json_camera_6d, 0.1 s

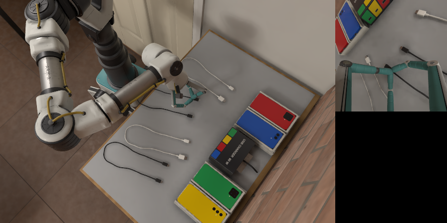R 112 -42 1022, 50 44 74, -81 -6 58, 0, tips 0 -2 164, 8 2 166, -8 2 166. Camera 955, -6 -36 -93
{"arm": {"position": [0.112, -0.042, 1.022], "rotation": [-0.300, 0.895, -0.330, -0.811, -0.058, 0.582], "gripper": 0.000, "thumb": [0.000, -0.002, 0.164], "index": [0.008, 0.002, 0.166], "middle": [-0.008, 0.002, 0.166]}}

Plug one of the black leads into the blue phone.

{"arm": {"position": [0.122, -0.040, 1.016], "rotation": [-0.325, 0.888, -0.324, -0.804, -0.079, 0.589], "gripper": 0.000, "thumb": [0.000, 0.002, 0.161], "index": [-0.002, -0.002, 0.160], "middle": [0.002, -0.002, 0.160]}}
